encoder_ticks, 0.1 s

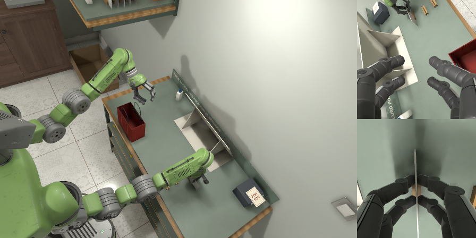R joints 16 45 23 37 48 -132 -135, 652 -366 881, 0 0 -100, -98 22 0, 0, tips 19 -7 147, 18 7 147, -18 7 147, -18 -7 147. L joints 4 50 52 15 97 -136 17, 681 70 1124, 10 -68 -72, -65 51 -57, 36, tips 19 26 146, 18 -26 147, -18 -26 147, -18 26 147. Torso joints 653. Base. Camera 123 -514 2108, 49 32 -81, 70 -70 15
2235,2559,2312,2467,2596,545,507,0,19,-7,147,18,7,147,-18,7,147,-18,-7,147,2099,2615,2643,2221,3150,505,2245,36,19,26,146,18,-26,147,-18,-26,147,-18,26,147,653,0,0,2048

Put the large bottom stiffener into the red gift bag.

2235,2560,2324,2463,2607,529,517,0,19,4,141,18,-10,138,-18,-8,139,-18,8,138,2120,2584,2647,2240,3154,614,2340,35,19,26,146,18,-26,147,-18,-26,147,-18,27,147,651,0,0,2048
